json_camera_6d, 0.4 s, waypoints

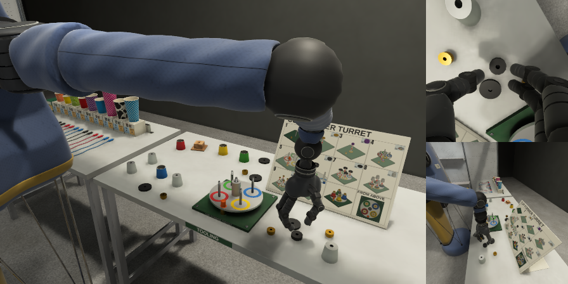R 278 256 993, 1 91 40, -98 8 -16, 41, tips 0 -33 177, 15 31 178, -15 31 179. Base. Camera 710, -2 -91 -40
{"arm": {"position": [0.278, 0.256, 0.993], "rotation": [0.179, 0.397, -0.900, -0.984, 0.081, -0.160], "gripper": 0.041, "thumb": [0.000, -0.033, 0.177], "index": [0.015, 0.031, 0.178], "middle": [-0.015, 0.031, 0.179]}, "base": [0.000, 0.000, 0.000]}

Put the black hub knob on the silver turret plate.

{"arm": {"position": [0.280, 0.298, 1.009], "rotation": [0.179, 0.396, -0.901, -0.984, 0.088, -0.157], "gripper": 0.042, "thumb": [0.000, -0.033, 0.177], "index": [0.015, 0.031, 0.178], "middle": [-0.015, 0.031, 0.178]}, "base": [0.000, 0.000, 0.000]}
